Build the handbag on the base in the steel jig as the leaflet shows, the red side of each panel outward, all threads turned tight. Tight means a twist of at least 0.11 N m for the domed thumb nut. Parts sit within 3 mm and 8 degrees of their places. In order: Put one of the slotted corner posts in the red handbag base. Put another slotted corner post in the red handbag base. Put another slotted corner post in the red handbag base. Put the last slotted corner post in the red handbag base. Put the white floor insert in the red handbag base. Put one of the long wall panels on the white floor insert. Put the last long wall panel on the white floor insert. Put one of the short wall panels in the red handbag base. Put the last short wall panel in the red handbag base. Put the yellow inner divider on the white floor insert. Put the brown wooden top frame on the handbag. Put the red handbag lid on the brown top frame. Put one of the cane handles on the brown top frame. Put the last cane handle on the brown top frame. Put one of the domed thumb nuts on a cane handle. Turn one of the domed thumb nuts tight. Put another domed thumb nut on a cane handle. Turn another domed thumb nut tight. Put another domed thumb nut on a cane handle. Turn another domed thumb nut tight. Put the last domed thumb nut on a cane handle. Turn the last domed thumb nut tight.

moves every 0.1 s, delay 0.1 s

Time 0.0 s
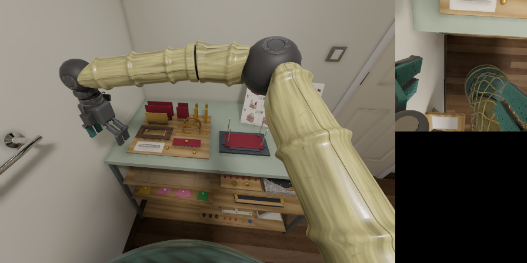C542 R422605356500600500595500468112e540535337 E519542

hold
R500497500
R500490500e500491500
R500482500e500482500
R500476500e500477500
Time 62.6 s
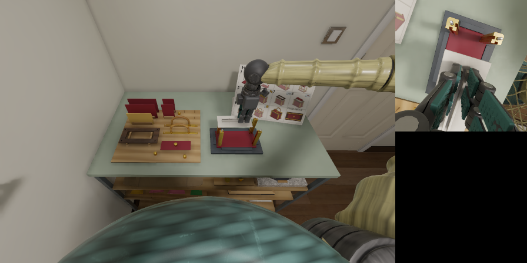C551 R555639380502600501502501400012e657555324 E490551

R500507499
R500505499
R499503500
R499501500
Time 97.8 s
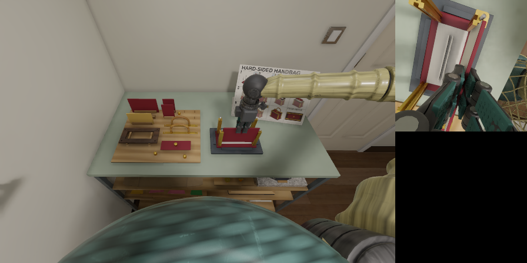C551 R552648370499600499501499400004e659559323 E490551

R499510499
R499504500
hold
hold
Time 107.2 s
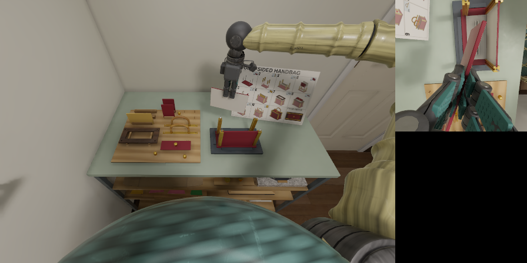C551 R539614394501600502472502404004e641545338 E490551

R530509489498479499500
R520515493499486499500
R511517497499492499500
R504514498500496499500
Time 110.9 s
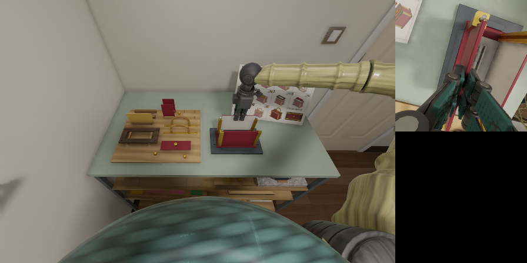C551 R552648390499600500501500400004e653561331 E490551

R499511500
R499504500
hold
hold
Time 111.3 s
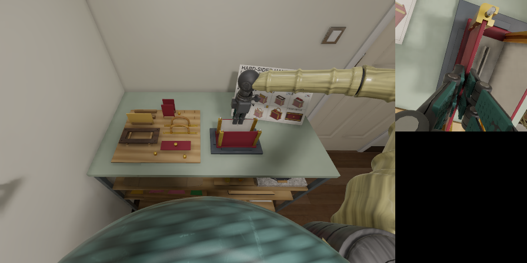C551 R552653391499600500501500400004e652564332 E490551

R500500499500500500520
hold
hold
R499500500
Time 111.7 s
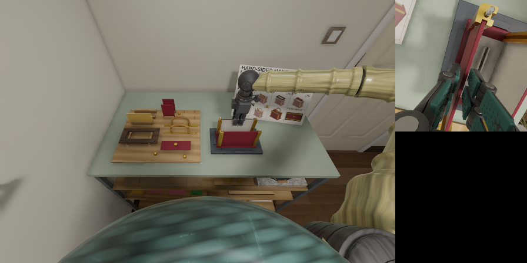C551 R552654390499600500501500400023e652564332 E490551

hold
hold
hold
R499488500
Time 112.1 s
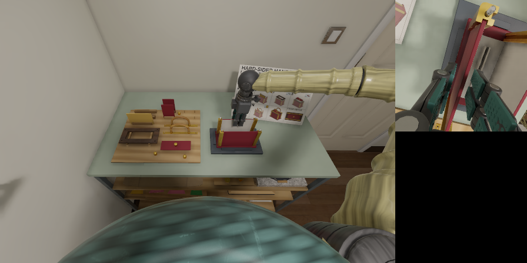C551 R552654390499600500501500400026e652564332 E490551

R497475501
R487464504
R474460508
R456472515e467485530
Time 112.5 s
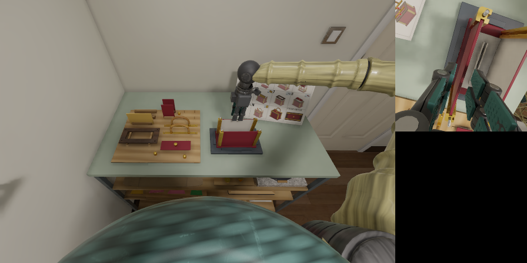C551 R548642392499600500501500400026e651560332 E490551

R443490520e455490540
R437499522e447493543
R437500522e445494540
R437499520e445496536
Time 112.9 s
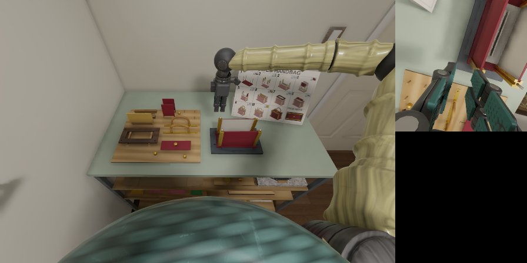C551 R525637400500600499501499400026e633554347 E490551

R437499520
R437500521
R437500522
R438499522
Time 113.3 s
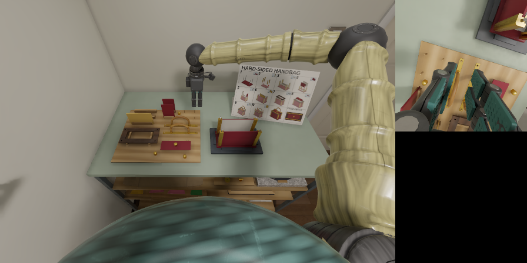C551 R497636409500600499501499400026e608553362 E490551

R438499521e440505520
R440499520e443507516
R445502518e446506512
R456509515e454509509
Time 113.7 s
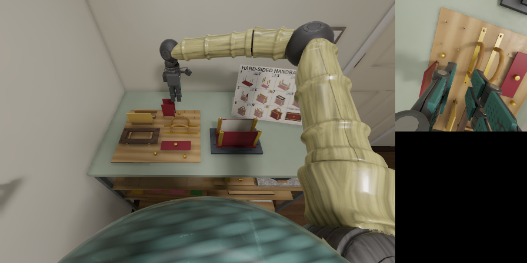C551 R471636418500600499501499400026e581554371 E490551

R467516512501501500500e465513506
R481520507
R493520503
R499516501
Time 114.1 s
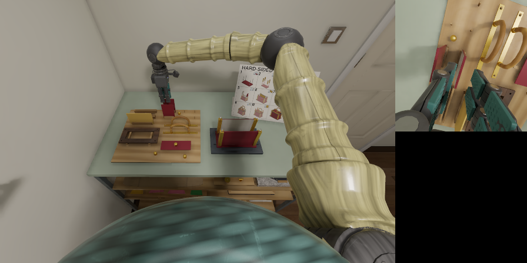C551 R458643422500600499501499400026e565559374 E490551

R500511500
R500506500
R500504500
hold
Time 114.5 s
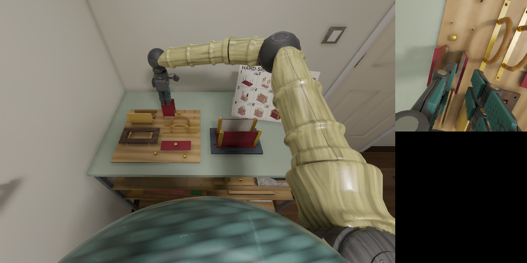C551 R458647422500600499500499400026e564562374 E490551

hold
hold
hold
R500505500501499500500
R500511499
